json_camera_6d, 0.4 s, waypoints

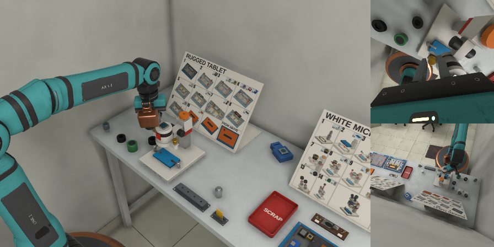R -118 6 1244, 8 81 57, 100 -7 -4, 26. Base. Camera 934, -3 -78 -62
{"arm": {"position": [-0.118, 0.006, 1.244], "rotation": [-0.007, -0.576, 0.817, 0.997, -0.070, -0.041], "gripper": 0.026}, "base": [0.000, 0.000, 0.000]}

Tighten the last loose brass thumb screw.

{"arm": {"position": [-0.119, 0.005, 1.242], "rotation": [-0.324, -0.528, 0.785, 0.943, -0.250, 0.221], "gripper": 0.029}, "base": [0.001, 0.000, 0.000]}
